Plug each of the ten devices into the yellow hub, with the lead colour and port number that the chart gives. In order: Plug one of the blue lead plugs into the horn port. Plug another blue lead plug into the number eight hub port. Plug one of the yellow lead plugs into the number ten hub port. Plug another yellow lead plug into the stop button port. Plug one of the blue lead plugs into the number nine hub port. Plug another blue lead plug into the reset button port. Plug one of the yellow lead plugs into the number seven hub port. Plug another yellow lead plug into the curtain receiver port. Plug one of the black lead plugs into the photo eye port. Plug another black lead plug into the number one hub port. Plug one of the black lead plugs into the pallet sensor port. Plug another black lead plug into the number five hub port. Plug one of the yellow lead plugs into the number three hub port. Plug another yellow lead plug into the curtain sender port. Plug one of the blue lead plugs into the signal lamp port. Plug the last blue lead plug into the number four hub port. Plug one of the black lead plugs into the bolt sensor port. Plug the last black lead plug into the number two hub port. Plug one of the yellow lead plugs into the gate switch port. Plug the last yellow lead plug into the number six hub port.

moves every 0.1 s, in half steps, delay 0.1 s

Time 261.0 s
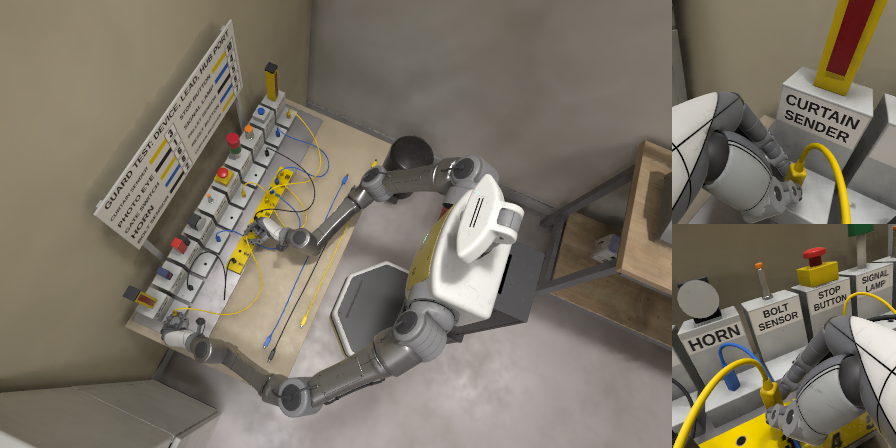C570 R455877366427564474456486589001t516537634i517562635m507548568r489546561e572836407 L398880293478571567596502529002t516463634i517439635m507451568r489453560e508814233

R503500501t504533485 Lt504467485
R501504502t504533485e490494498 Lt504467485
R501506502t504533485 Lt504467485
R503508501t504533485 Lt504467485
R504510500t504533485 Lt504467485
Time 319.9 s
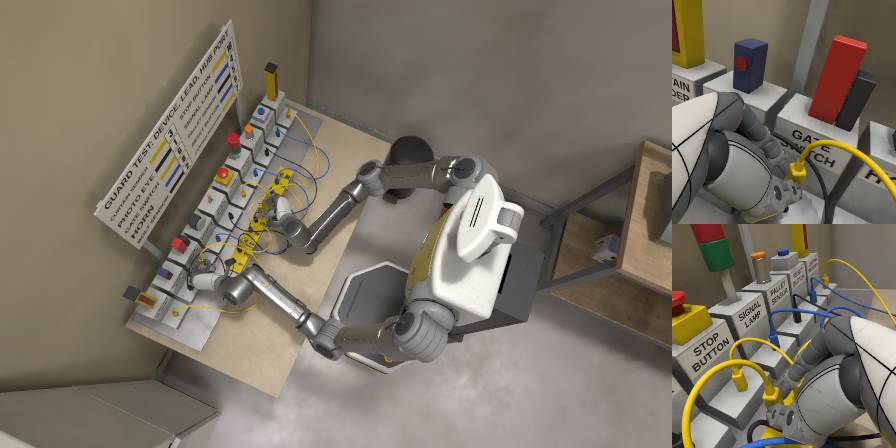C570 R467871394431571515520498598001t517538633i517563635m507549567r489547560e567831410 L418872339479570568596501528001t516462634i517438635m507452568r488454560e533845273

R503504501t504531486 Lt504467485i507533483
Rt504531486 Lt504467485
Rt504531486 Lt504467485
Rt504531486 Lt504467485
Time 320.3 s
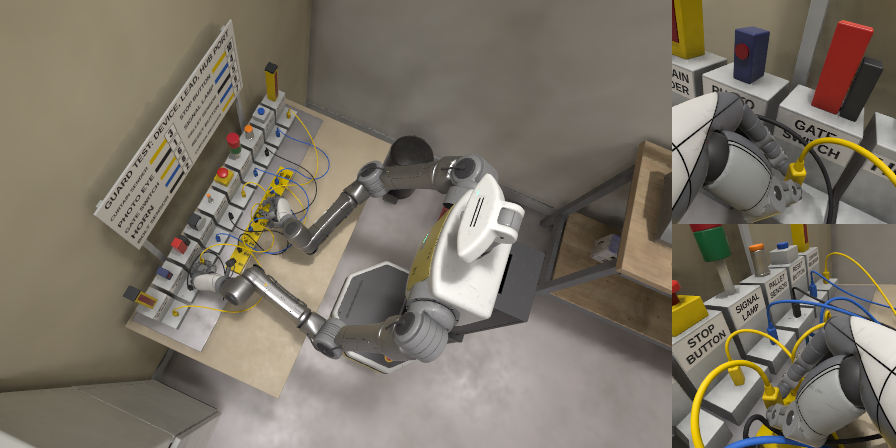C570 R467874394431571515519498598001t517538633i518563635m507549567r489547560e568832409 L417874339478570568596502528001t516462634i517438635m507452568r488454560e533845274

R503502503t504531486 L504502500t504467485
R506506504t504531486 L507506501t504467485e495498493
R505512502t504531486 L507510501t504467485e492496491
R503514501t504531486 L504514500t504467485e492494492
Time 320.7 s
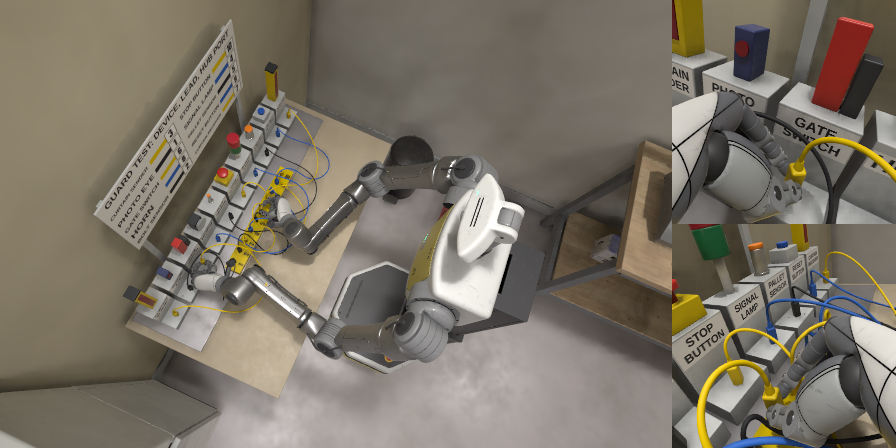C570 R468875395431571515519498598001t517538633i518563635m507549567r489547560e569832409 L418876339478570568596502529001t516462634i517438635m507452568r488454560e533845272

R502516499t504531486 L502516499t504467485e493496499
R503514501t504531486 L503514501t504467485
R503508501t504531486 L503508501t504467485
Rt504531486 Lt504467485
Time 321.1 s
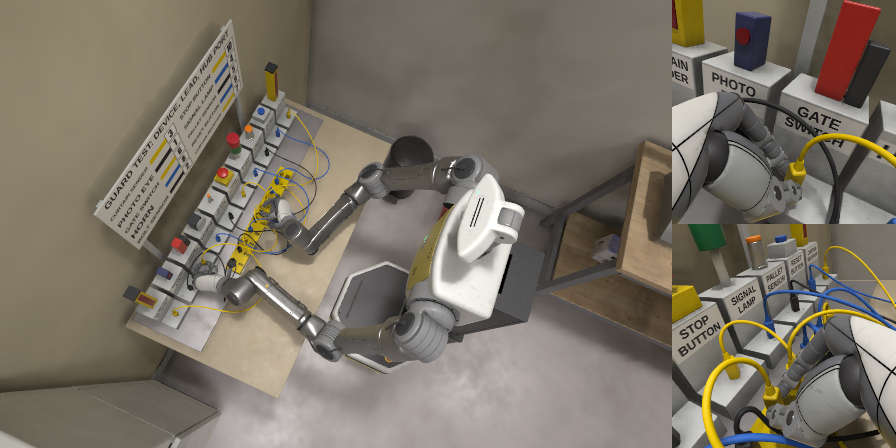C570 R468878395431571515519498598001t517538633i518563635m507549567r489547560e569833408 L418878339478570568596502528001t516462634i517438635m507452568r488454560e533845272

Rt504531486 Lt504467485
Rt504531486 Lt504467485
Rt504531486 Lt504467485
R503508501t504531486 L503506501t504467485
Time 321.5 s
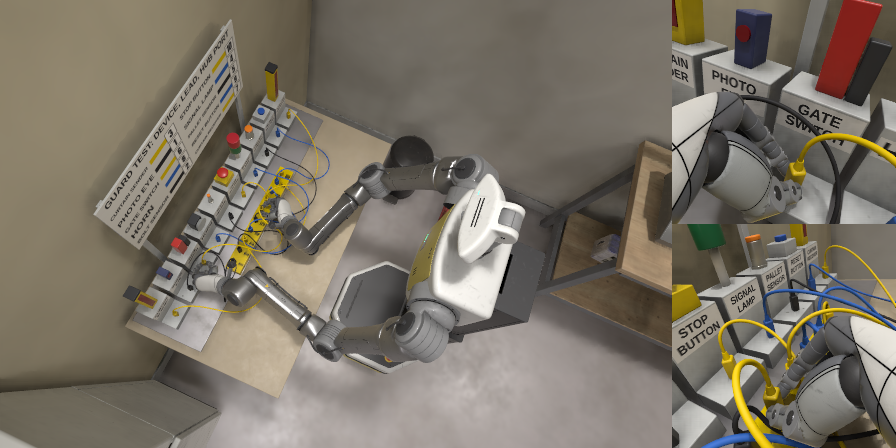C570 R468878395431571515519498598001t517538633i518563635m507549567r489547560e569833408 L418879339478570568596502528001t516462634i517438635m507452568r488454560e533845272

R503516501t504531486 L503514501t504467485
R500520500t504531486 L503520501t504467485
R500524500t503531486 L503524501t504467485
R501524502t503531486 L501524502t504467485
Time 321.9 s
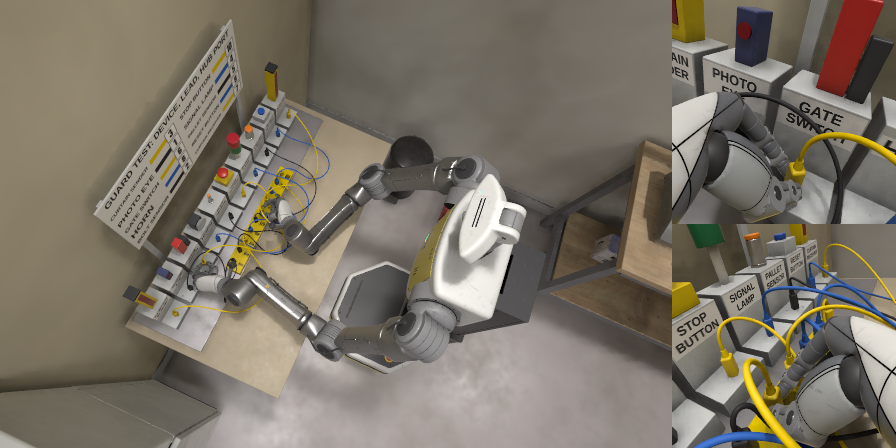C570 R468879394430570515519498598001t517538633i518563635m507549567r489547560e569833407 L418880339478570568596503528001t516462634i517438635m507452568r488454560e533845273

Rt503531486 Lt504467485
Rt503531486 Lt504467485
Rt503531486 Lt504467485
Rt503531486 Lt504467485
R501508502t503531486 L503508501t504467485
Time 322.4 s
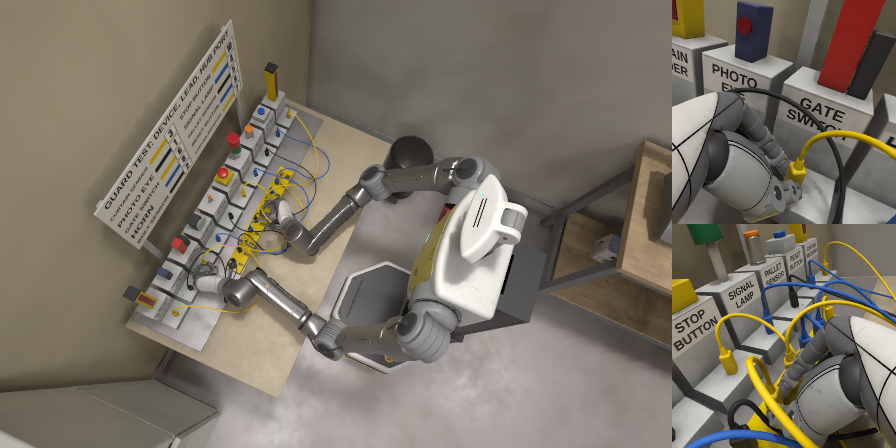C570 R468880395430570515519498598001t517539633i518563635m507549567r489547560e569833407 L418881339478569568596503528001t516462634i517438635m507452568r488454560e533845273

R501496502t503531486 L503496501t504467485
R501492502t503531486 L503492501t504467485
Rt503531486 Lt504467485
R504494500t503531486 Lt504467485
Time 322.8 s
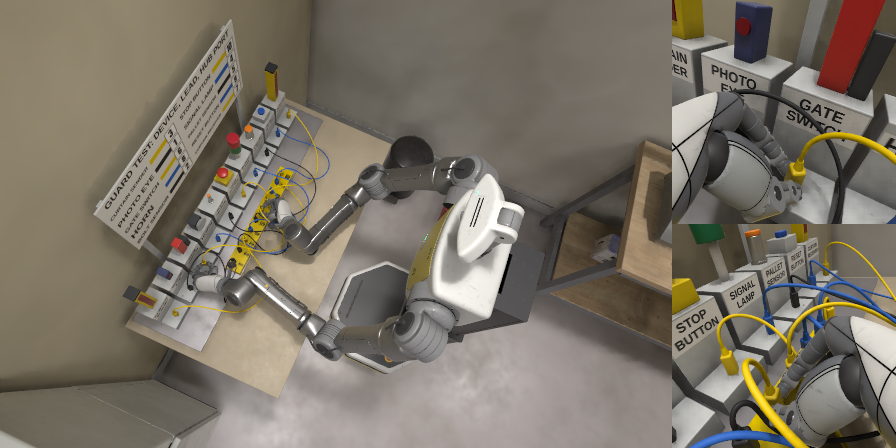C570 R467880395431571515519498598001t517538633i518563635m507549567r489547560e569833407 L418880339479570568596502529001t516463634i517438635m507452568r488454560e533845273

Rt504531486 Lt504467485
Rt503531487 Lt503469487i506532484
R504496498t503527489i505473487m500499501r500499501 Lt502484495i503516494
R504498498t501513496i502487495m499501504r500498505 L503496501t500501500i499500500
R504500500t499497500i499503500m499499510r500496508 L503498501i499500500
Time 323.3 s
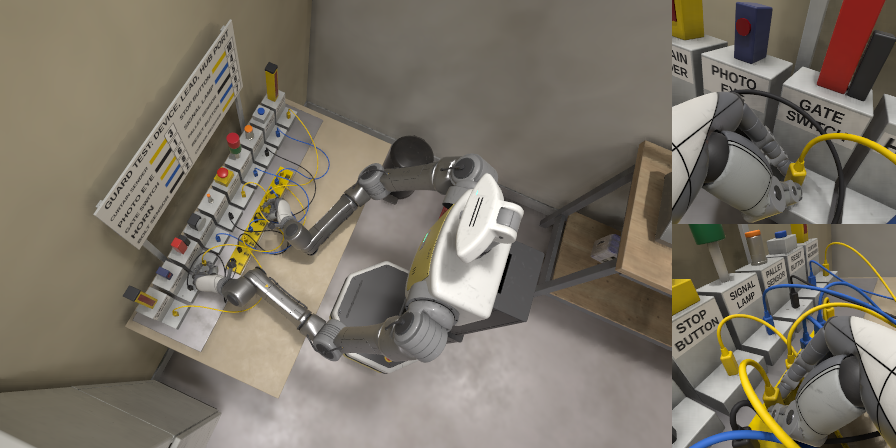C570 R467880395431571515519498598001t517538634i517563635m507548569r489546562e569833407 L418880339478570568596502529003t516464634i517437636m507452568r488454560e533845273

Rt499493501i499508501m499499511r500498507 Li500499500
Rt499492500i499508500r500499506 Lt500500499
Rt499492500i499506500m500499504r500500504 Lt500501499i500499499
R508488499t499494500i500502500e496494506 L504488494t499504500i499495499m500500501r500501501
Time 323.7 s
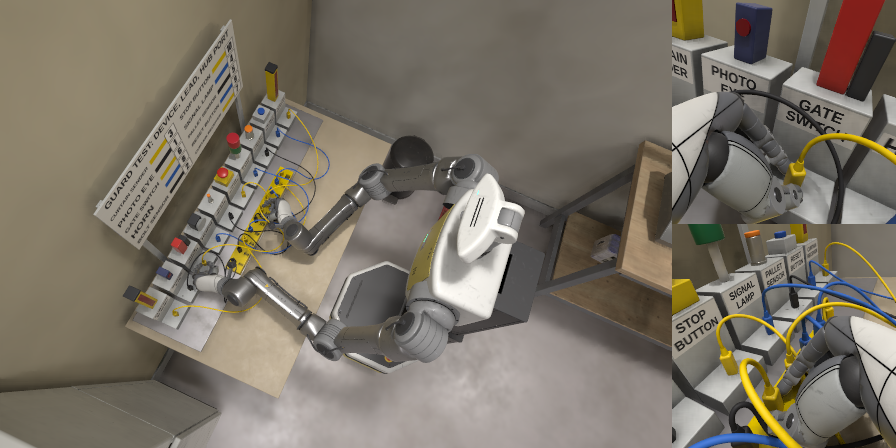C570 R468880395431571515519498598012t515531634i517571635m506547580r489544570e569833407 L418880339478570568596502528005t516465634i517435636m507452568r488454560e533845273

R516470497e500494515 L509470485t499508500i499490499m500501505r500502505
R528444495e516508513 L512444473t498510501i499488500r501501506
R540420492t500499501i500499500e528518505 L514418461m499501508r501501506
R555404496500498500500t500500501e543530499 L527402456m499500505r500501506
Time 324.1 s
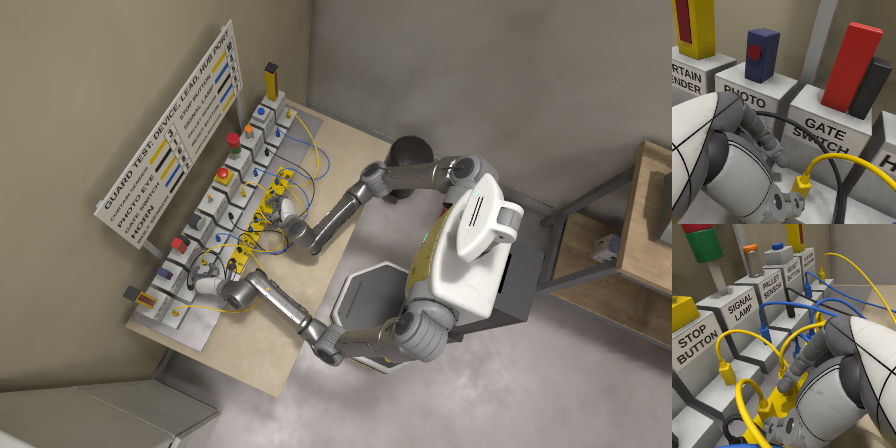C570 R472872394431571514519498598015t515528634i517571636m507547580r489543571e571834410 L419872335478570568596502529018t515474634i516425635m507453572r489455565e534846268

R568400506500496500500t500502500e556536498 L546398450497502499500t500501500i500499500r500501505
R586420529501484497500t500503500e590544516 L575416453496506500500m500500502
R605448553502466495500e626538555 L606446459493512499500i500501500m500500502
R619472569504454494500 L626470464490516498500m500500502r500500501
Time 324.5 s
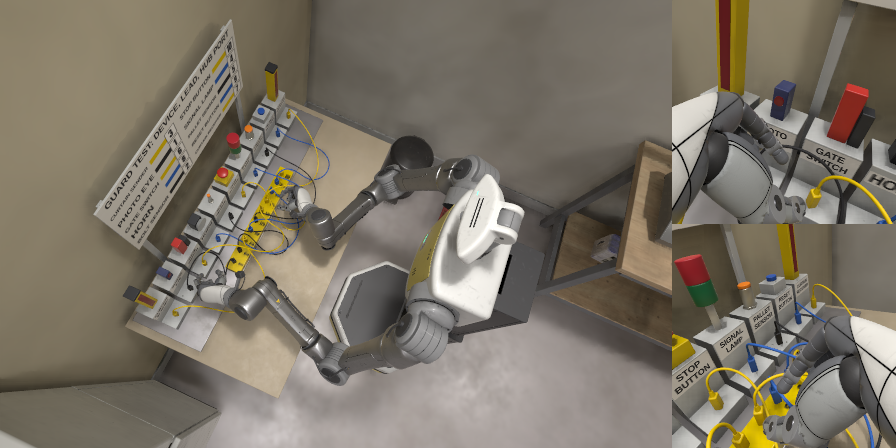C570 R491853398432574505505498600013t515529635i517570635m507547580r489543571e593843416 L435853323480572566597503526021t514475634i516422635m507453577r489456571e540847251

R623484574504448494500 L632482468490518496500m500500502e563502419
R621490575503446492500 L632490468490516496500m500500502e566498420
R620494573502448490500 L633496465490516496500m500500502
R617496570502448490500e667380627 L631498466491518495500
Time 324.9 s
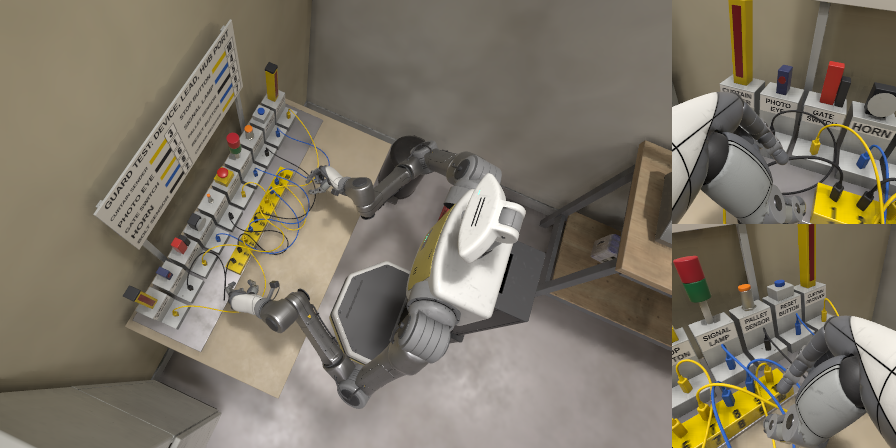C570 R513851411438577484471497596012t515530635i517570635m507547580r489543571e618838437 L460850316487577563599503516021t514476634i516422635m507453579r489456571e552847238

R617498570501448491500e663344613 L631500466491518495500
R605500562501454491500e636340585 L618502471491516495500
R584500549499462494500 L595502477492512497500
R550500531500476496500 L556502485496508495500
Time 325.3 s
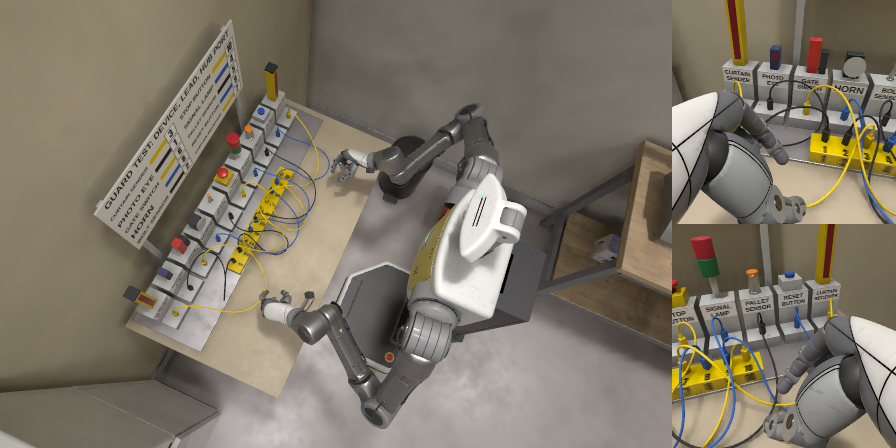C570 R539851424454581464437499578012t515530635i517570635m507547580r489543571e657802462 L488850309496581558600502505021t514476634i516422635m507454580r489456571e573845222

R519498514 L523502492498504496500
hold
hold
R501498497500500500500
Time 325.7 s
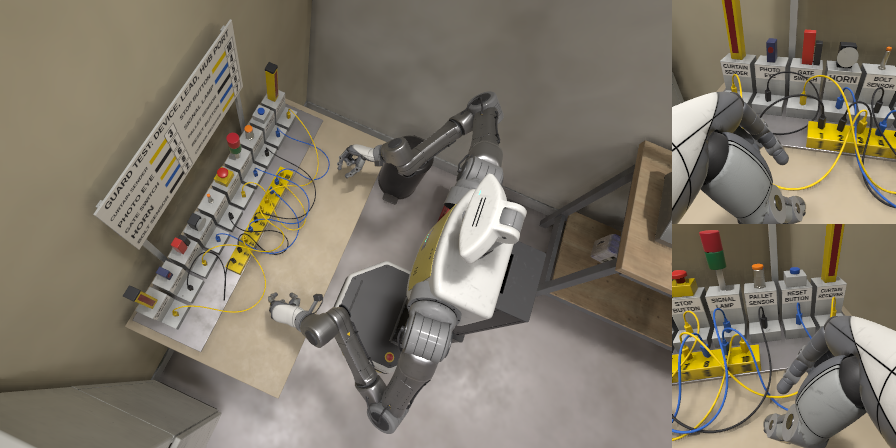C570 R541851426457582462434500575012t515530635i517570635m507547580r489543571e659797463 L491851308498582557600500503021t514476634i516422635m507454580r489456571e574844221

hold
R504498498
L503500497
hold
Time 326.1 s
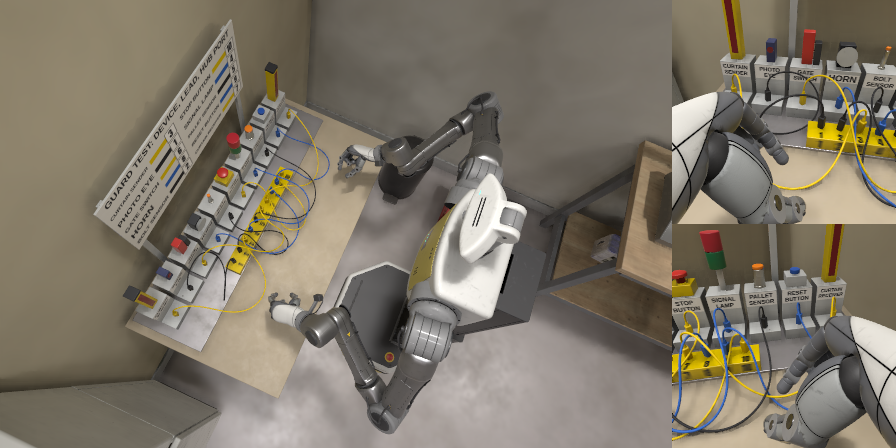C570 R542851426457582462434500575012t515530635i517570635m507547580r489543571e659797463 L491851308498582557600500503021t514476634i516422635m507454580r489456571e574844221

hold
hold
hold
hold
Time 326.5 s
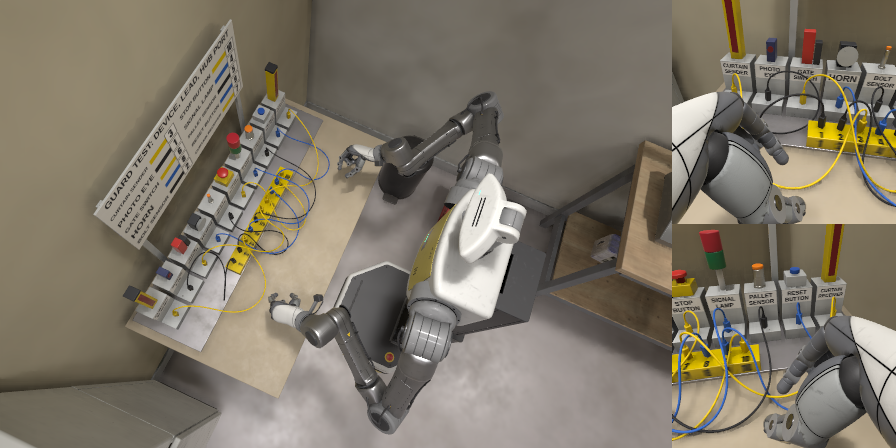C570 R542851426457582462434500575012t515530635i517570635m507547580r489543571e659797463 L491851308498582557600500503021t514476634i516423635m507454580r489456571e575844221

hold
hold
hold
hold
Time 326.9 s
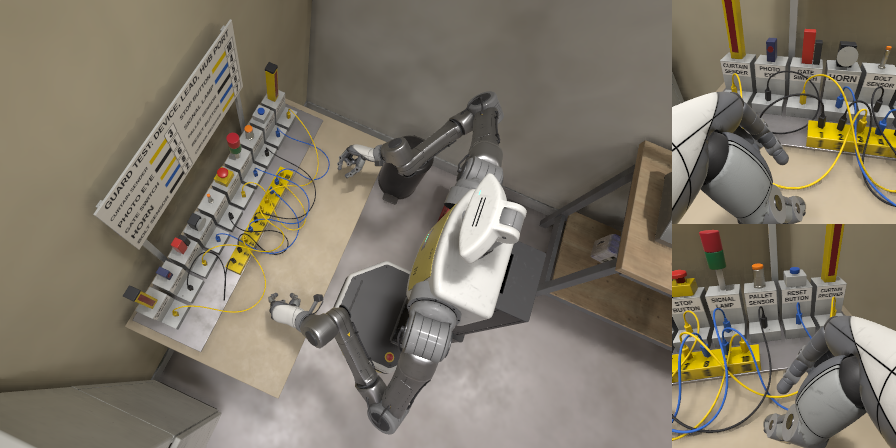C570 R542851426457582462434500575012t515530635i517570635m507547580r489543571e659797463 L491851308498582557600500503021t514476634i516423635m507454580r489456571e575844221

done
